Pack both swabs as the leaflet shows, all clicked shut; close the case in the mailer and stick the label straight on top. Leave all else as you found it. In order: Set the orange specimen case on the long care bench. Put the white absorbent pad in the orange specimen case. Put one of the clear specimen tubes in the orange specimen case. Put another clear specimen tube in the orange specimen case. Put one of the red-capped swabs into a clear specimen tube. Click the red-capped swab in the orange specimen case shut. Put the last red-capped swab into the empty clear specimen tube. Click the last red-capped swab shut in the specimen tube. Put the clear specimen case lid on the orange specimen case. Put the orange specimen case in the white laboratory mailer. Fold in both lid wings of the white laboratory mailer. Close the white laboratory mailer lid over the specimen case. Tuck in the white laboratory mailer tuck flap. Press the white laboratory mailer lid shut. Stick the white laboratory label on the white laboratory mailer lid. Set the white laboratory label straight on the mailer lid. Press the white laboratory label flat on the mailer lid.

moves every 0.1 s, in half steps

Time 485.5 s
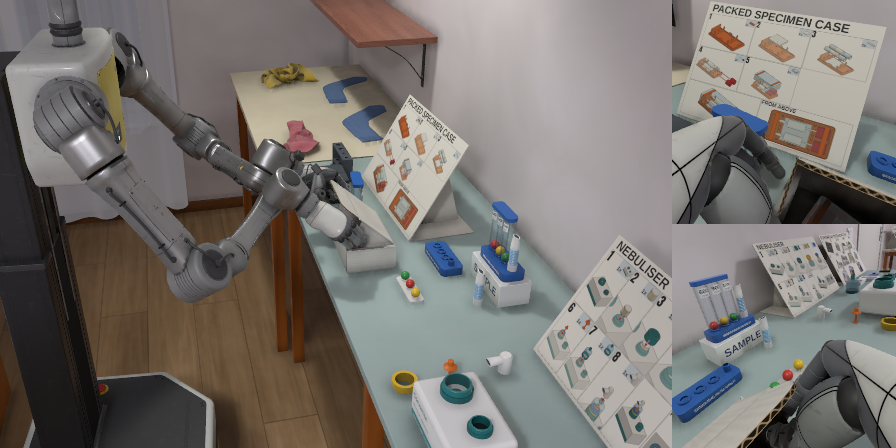C528 R515713628554574539559500419000t517541634i518558636m507548568r489546560e430691554 L503712671553574459439500421042t512490634i516410635m507453580r489456571e396688730

R498500501500506500500 L475476496i501492500m500500501e497496510
R498500501500508500500 L470476507e491494519
R498500501500510500500 L471480521t500501500i500498500e483492527
L474484539500502500500t500499500e477488536
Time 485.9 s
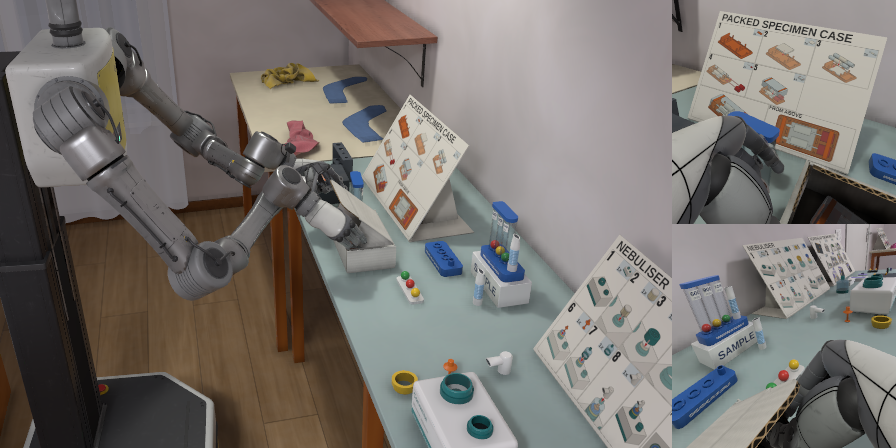C528 R515713629557574536553500416000t517541634i518558635m507548568r489546560e430691557 L497708674553574459439500421051t511495634i516404635m507453580r489456571e394687734

L478488548503504500500e473482544
L483488544506510501500e478474548
R497500500500502500500 L487486537510518500500e486464549
R497500500500506500500 L492484526514526499500e496456552
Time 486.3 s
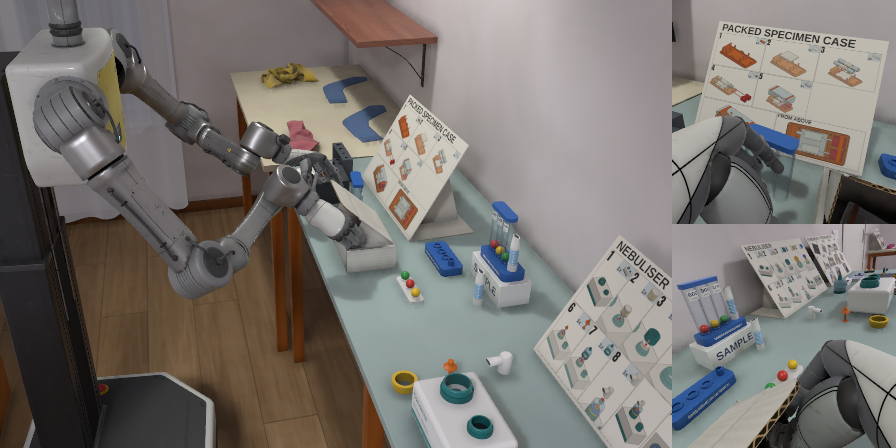C528 R515713629557574535552500415000t517541634i518558635m507548568r489546560e430691558 L494705683549577458432504427050t511494634i516404636m507453580r489456571e389682744

R497500500500510500500 L496482518517532500500e505448551
R498500501500512500500 L498480514520534500500
R498500501500510500500 L499480513520534500500
R497500500500506500500 L499480513520534500500
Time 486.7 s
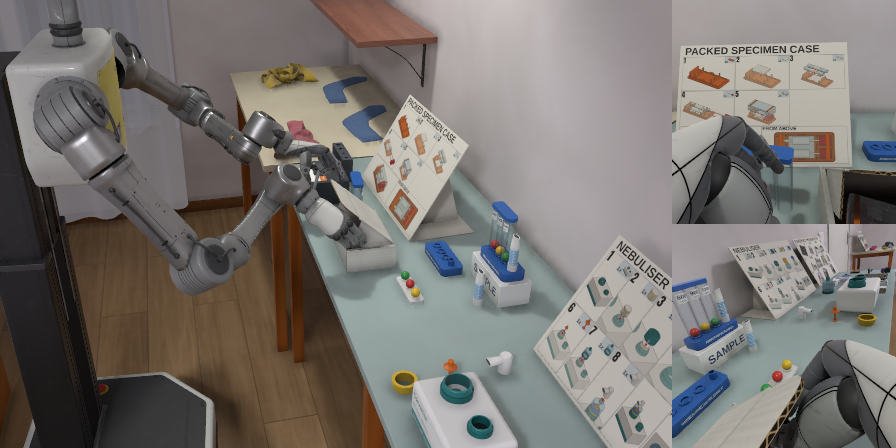C528 R515713629560574531546500411000t517542634i518557635m507548568r489546560e430692562 L494702686539583459416513447050t511494634i516404636m507453580r489456571e389671754

L499480513518534502500
L498478511518536502500
L498480511520536500500
L500478507520534500500e521430529
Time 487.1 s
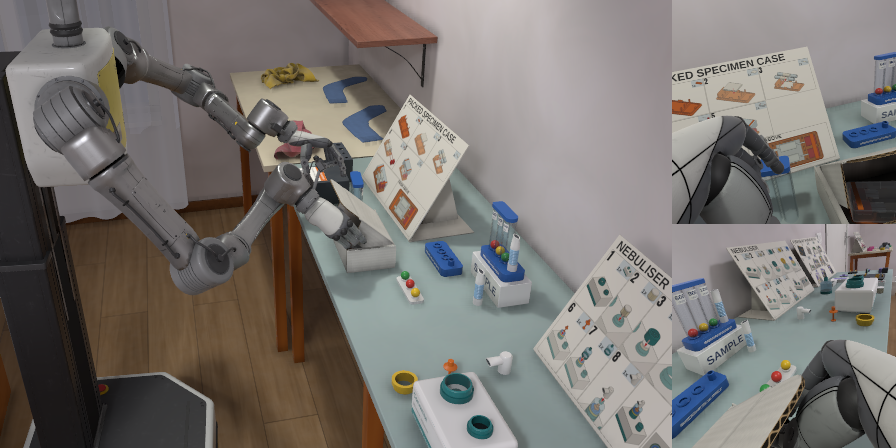C528 R515713629560574530545500411000t517542634i518557635m507548568r489546560e430692562 L493699689529588462407518468050t511494634i516404636m507453580r489456571e391659762

L504478502520534500500
L509476496518534502500
L513474491518534502500
L516472488520534500500
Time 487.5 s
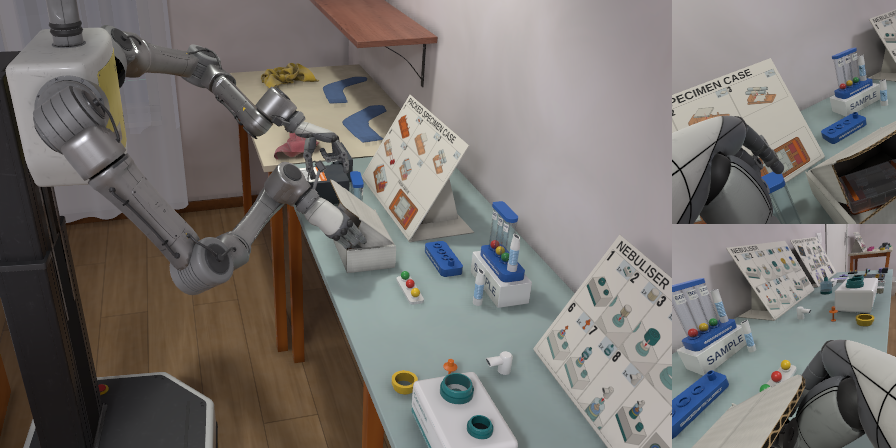C528 R515713629560574530545500411000t517542634i518557635m507548568r489546560e430692562 L495695689519593470402520498050t511494634i516404636m507453580r489456571e397645766

L517472486520534500500
L517474486520534500500
L517474486520534500500
L515474487520534500500
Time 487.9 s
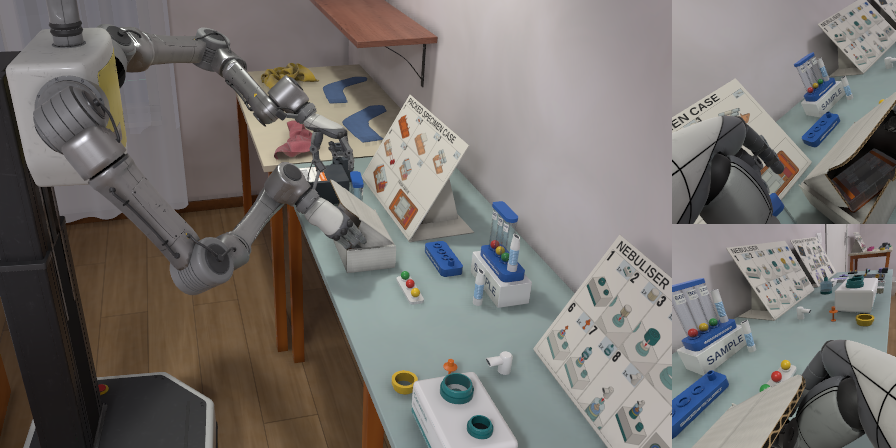C528 R515713629560574530545500411000t517542634i518557635m507548568r489546560e430692562 L499690686513597480405518525050t511494634i516404636m507453580r489456571e405633765

L515472487520534503500
L516476484520534503500
L516478481520534500500e548430475
L515486477520534500500
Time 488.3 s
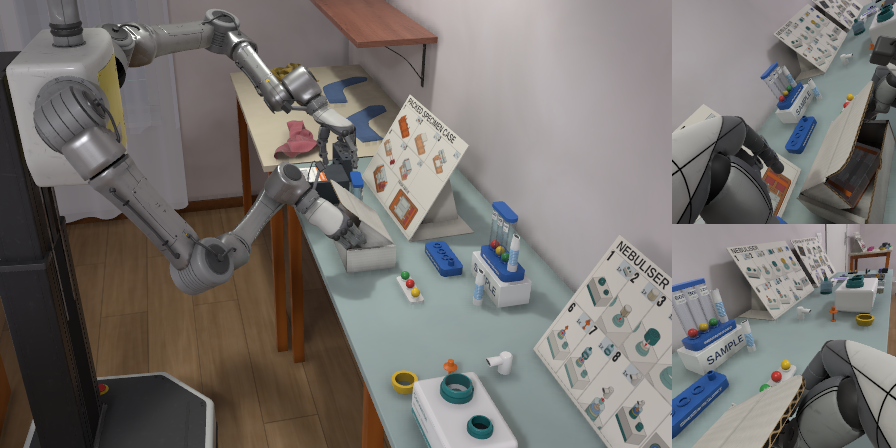C528 R515713629560574530546500411000t517542634i518557635m507548568r489546560e430692562 L502686684508599492414511550050t511494634i516404636m507453580r489456571e414619762

L515490472520534500500
L514496468520534500500
L515500467520534500500
L514500465520534500500
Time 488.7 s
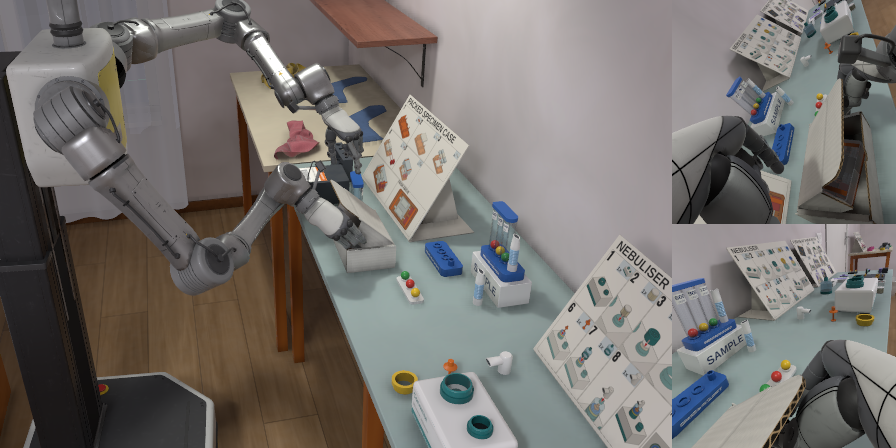C528 R515713629560574530546500411000t517542634i518557635m507548568r489546560e430692562 L506686678507600504429502571050t511494634i516404636m507453580r489456571e424609754

L514500465520534500500
L514504465520532500500
L516510461518528502500
L517516456516524501500
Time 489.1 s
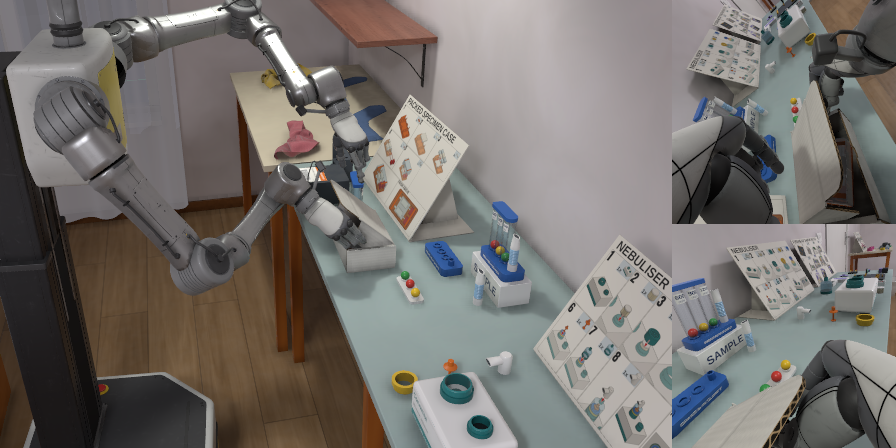C528 R515713629560574530546500411000t517542634i518557635m507548568r489546560e430692562 L510688672508598515446492584050t511494634i516404636m507453580r489456571e433603744

L519520454512518499500
L515516462507512500500
L510510476504508499500
L503504488
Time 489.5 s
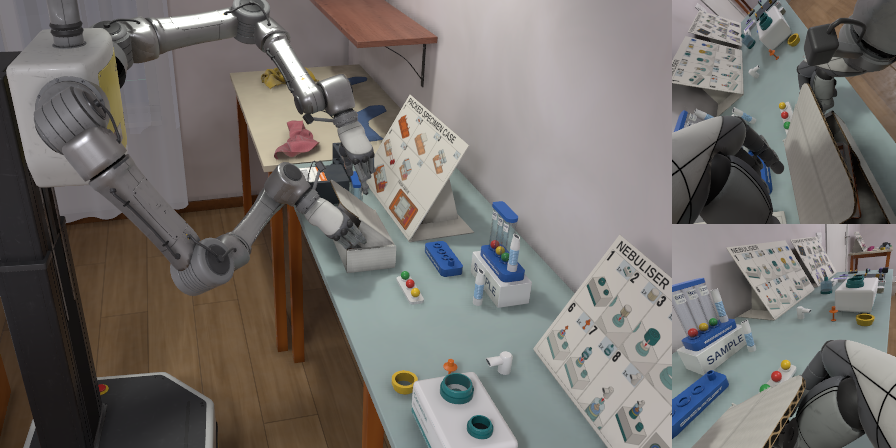C528 R515713629560574531546500411000t517541634i518557635m507548568r489546560e430692562 L513691665510598519454487588050t511494634i516404636m507453580r489456571e439604735

hold
hold
hold
L494502499
L492508499500502500500
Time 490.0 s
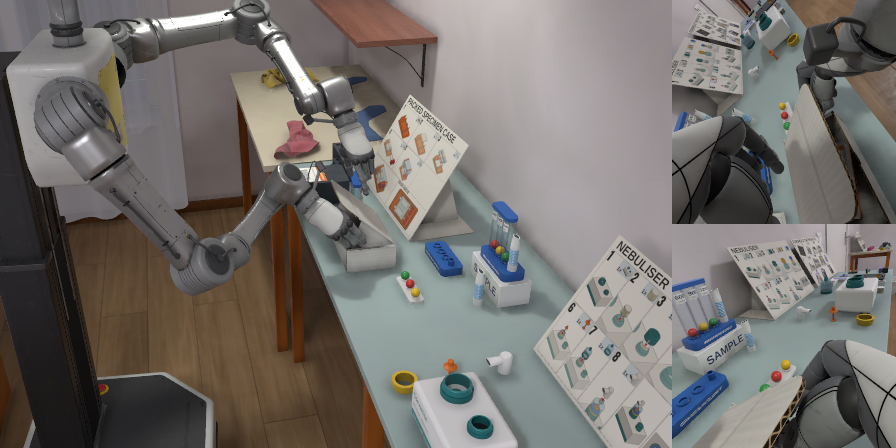C528 R515713629560574531546500411000t517541634i518557635m507548568r489546560e430692562 L513691665510598519454487588050t511494634i516404636m507453580r489456571e440605735

L487516499
L484520499500502500500
L483520497e500508500
L483518497500502500500
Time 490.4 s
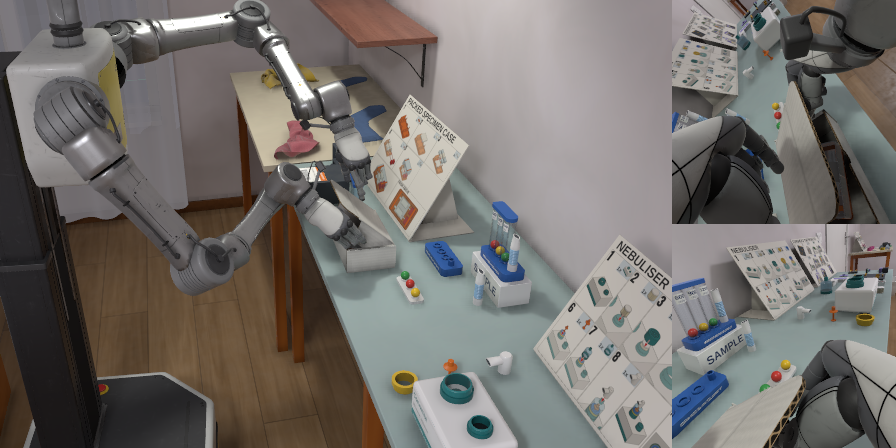C528 R515713629560574531546500411000t517541634i518557635m507548568r489546560e430692562 L511695665510598519455487588050t511494634i516404636m507453580r489456571e439607736

R499502498500500497500 L485516496
R498504497501500494500 L486514498
R496506498501500492500 L488512497
R496510498501500492500 L488510497
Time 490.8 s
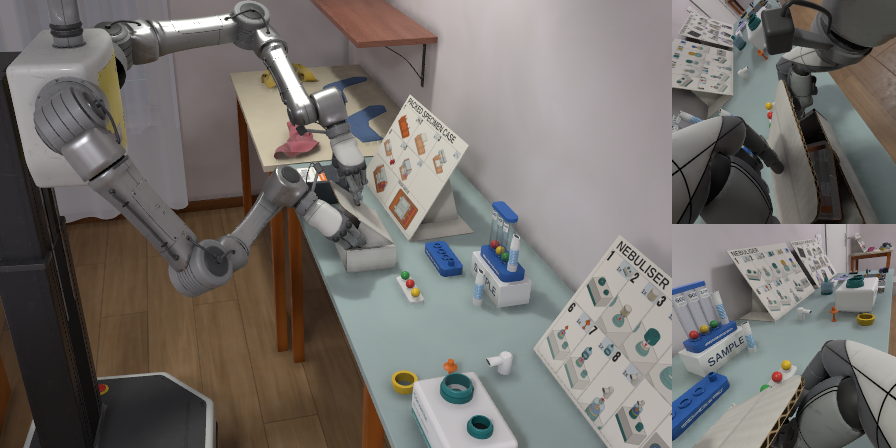C528 R515714629562573531546499411000t517541634i518557635m507548568r489546560e429693562 L508699665510598519456487589050t511494634i516404636m507453580r489456571e439609737

R496508498501500492500e497498492 L489506495
R496506498501500492500 L493504497
L496502498
Li501500500
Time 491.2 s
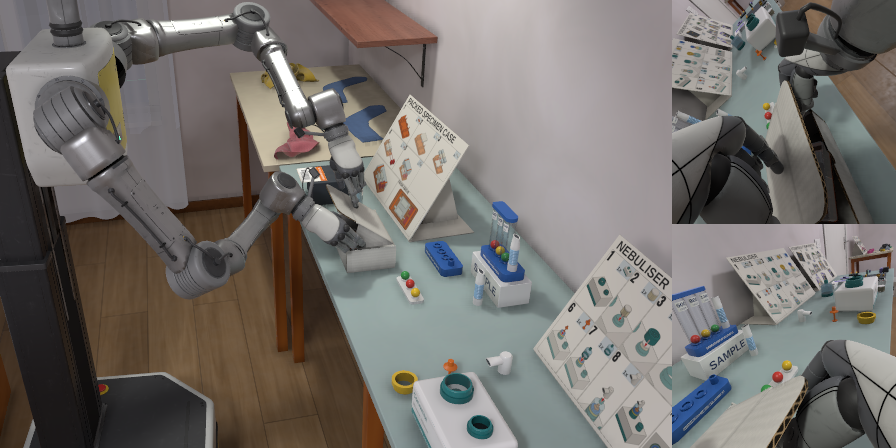C528 R514715629566569531545497411000t517541634i518557635m507548568r489546560e428693560 L507700664510598519456487589050t511494634i516404636m507453580r489456571e439610737

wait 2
Rt500504499i500497499
Rt500501500i500500501
Rt500499500i500501500 Li501500499
Ri500501500
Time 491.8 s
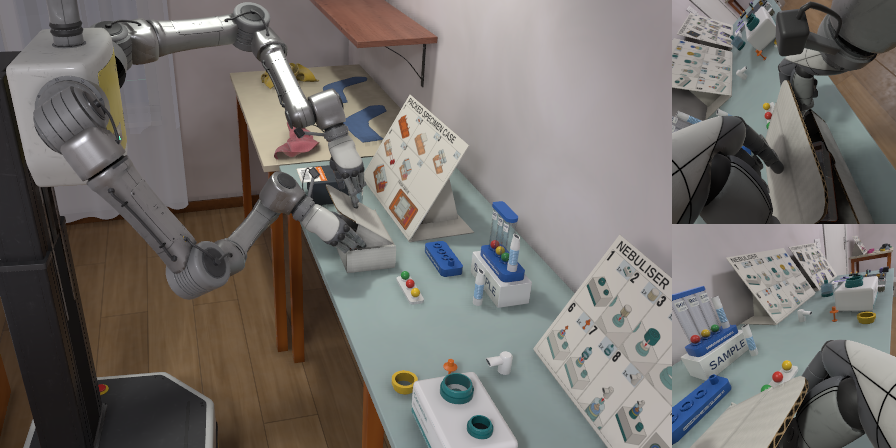C528 R514715629566569531545497411000t517540634i518558636m507548568r489546560e428693560 L507700664510598519456487589051t511494634i516404635m507453580r489456571e439610737

Rt500499500i500501499
Rt500499500i499506501
Rt499496500i499511500m500500501r500500501 Li501501501
Rt499491499i498518498m500499506r500498505
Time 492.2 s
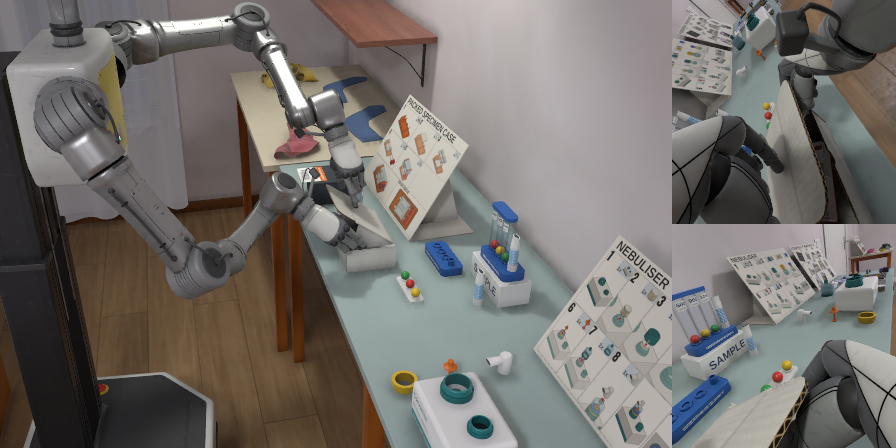C528 R514715628566569531545497411000t516538635i517560637m507548568r489546560e428693560 L507700664510598519456487589050t511494634i516404635m507453580r489456571e439610737

Rt498491500i498516499m500499504r500497507
Rt499495500i499506499m500499507r500497507
Rm500501505r500499506
Rr500500504
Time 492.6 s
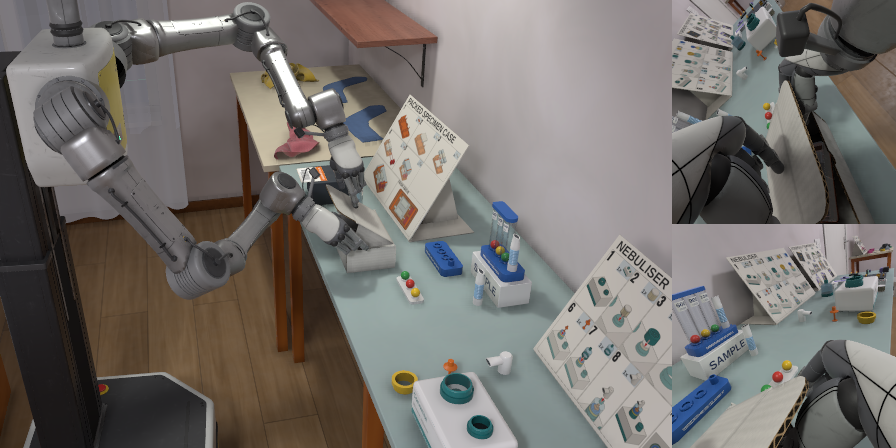C528 R514715629566569531545497411014t515530634i516572635m507547576r489543569e428693560 L507700664510598519456488589050t511494634i517404635m507453580r489456571e439610737

Ri500498500m500500502
Rm500500502 Li500500501
Rm500500502r500500501
Rm500500502
Rm500500502 Li500500499
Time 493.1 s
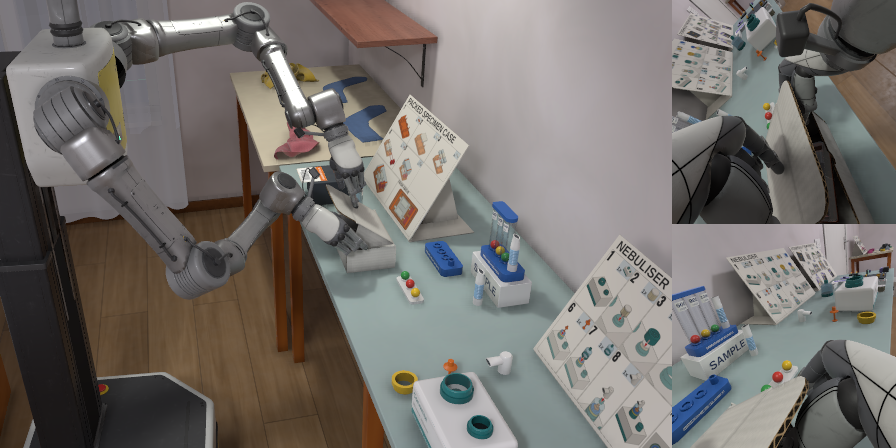C528 R514715629566569531545497411013t515530634i516571635m507547579r489543571e428693560 L507700664511598519456488589050t511494634i516404636m507453580r489456571e439610737

hold
R496496498
R493494497
R486490495502500499500
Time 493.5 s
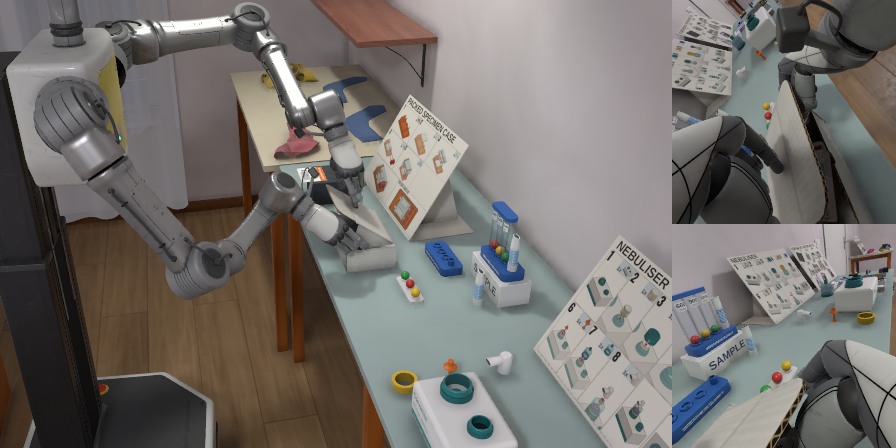C528 R514715628566569531545497411013t515530634i516571635m507547580r489543571e428693560 L507700664510598519456487589050t511494634i516404635m507453580r489456571e439610737

R478484494
R472480488
R473478483
R481482470
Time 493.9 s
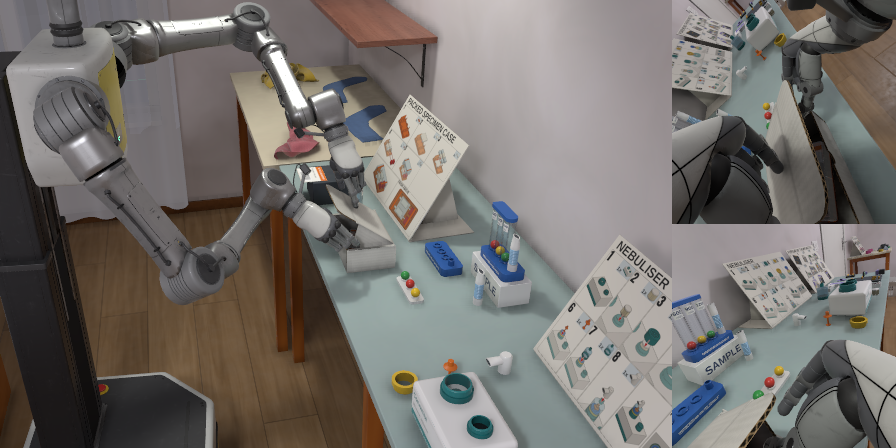C528 R509711625566568532546498411013t515530634i516571635m507547580r489543571e426694557 L507700664510598519456487589050t511494634i516404635m507453580r489456571e439610737

R492486454e496496461 Li501501501
R497490445498498501500e498492450
R501490443497496500500e497490448
R499492451494490499500e497488448
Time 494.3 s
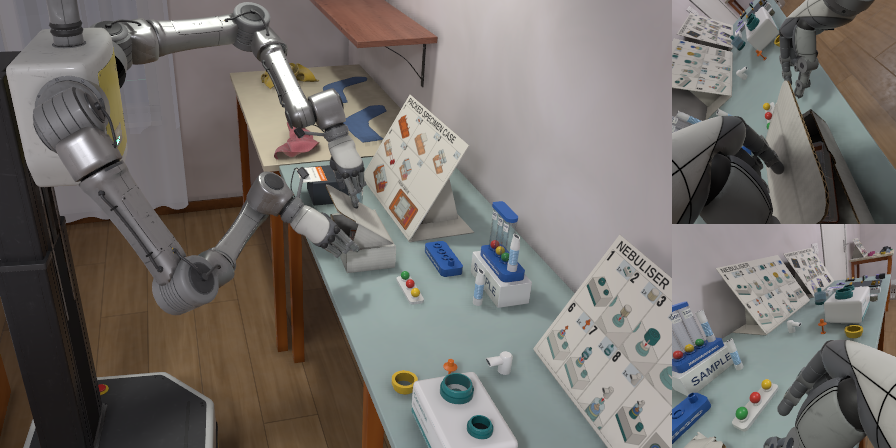C528 R509709615565569532547496412013t515530634i516571635m507547580r489543571e424693547 L507700664510598519456488589050t511494634i516404636m507453580r489456571e439610737

R495492466490482500500e501484447 Li501500500
R492490479486476501500e507480448
R491488487481470501500e510474449
R491488491480468500500e513470449 L493504497
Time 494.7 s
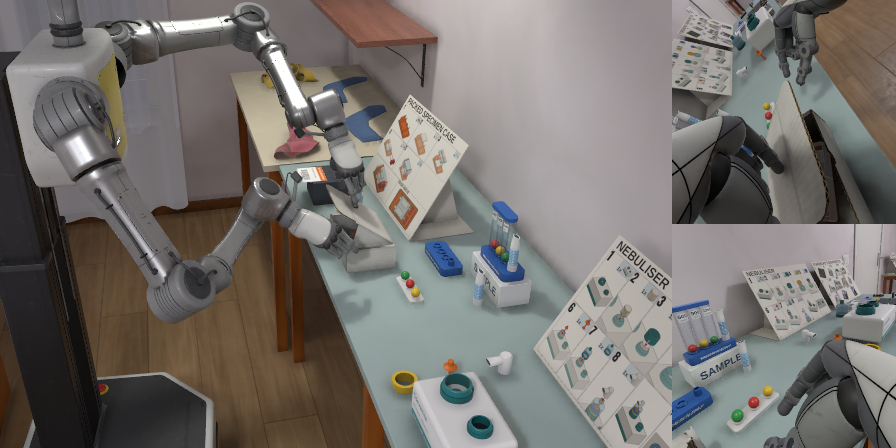C528 R507708611558573536563487423013t515530634i516571635m507547580r489543571e425690536 L507700664510598519456488589050t511494634i516404636m507453580r489456571e439610737

R490488493480468500500 L489510498
R490488493480466500500 L485518496
R490486493481466501500 L482524496
R490488493481466501500 L482530496i501500499
